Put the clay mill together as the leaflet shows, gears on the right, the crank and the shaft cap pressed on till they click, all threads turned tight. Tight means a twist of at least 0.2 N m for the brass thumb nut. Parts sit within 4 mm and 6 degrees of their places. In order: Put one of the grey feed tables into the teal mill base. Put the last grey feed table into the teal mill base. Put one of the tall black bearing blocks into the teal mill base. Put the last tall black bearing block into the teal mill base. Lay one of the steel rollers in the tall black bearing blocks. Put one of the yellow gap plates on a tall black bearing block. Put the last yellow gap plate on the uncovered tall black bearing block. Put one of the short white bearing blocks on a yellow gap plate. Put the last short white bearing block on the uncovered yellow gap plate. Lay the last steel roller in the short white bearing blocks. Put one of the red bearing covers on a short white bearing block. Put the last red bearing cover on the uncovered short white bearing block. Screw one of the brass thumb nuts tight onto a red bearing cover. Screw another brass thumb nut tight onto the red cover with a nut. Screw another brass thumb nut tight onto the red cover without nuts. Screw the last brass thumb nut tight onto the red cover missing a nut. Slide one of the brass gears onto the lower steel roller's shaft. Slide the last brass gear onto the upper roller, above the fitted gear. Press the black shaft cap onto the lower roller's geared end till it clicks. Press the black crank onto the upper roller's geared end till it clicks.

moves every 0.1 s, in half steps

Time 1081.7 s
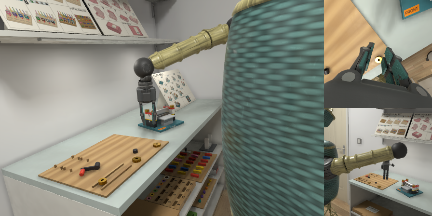C514 R480572485500600501599500514031e589478518

R465506420498464501500e445506491
R467506420500464500500e441504488
R469508421500464500500e438504485
R467506420500464500500e438502483
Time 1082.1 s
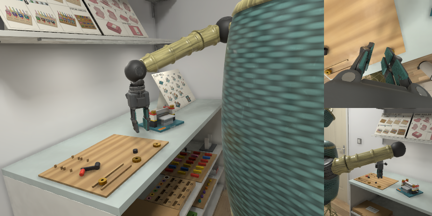C514 R473573467500600500592500540031e576479516

R467506420500464500500e435504481
R467508422498464500500e433506478
R467506422498464501500e436506477
R467506420500462502500e438508477
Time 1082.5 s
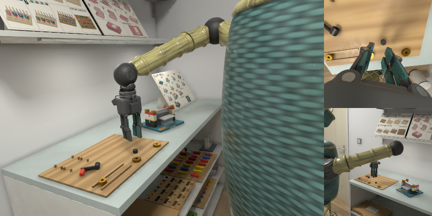C514 R465575450500600500578500563031e562480511

R467506420500462500500e434510474
R467506420500464500500e433508470
R465508420500464500500e434510468
R467508420500464500500e434512466
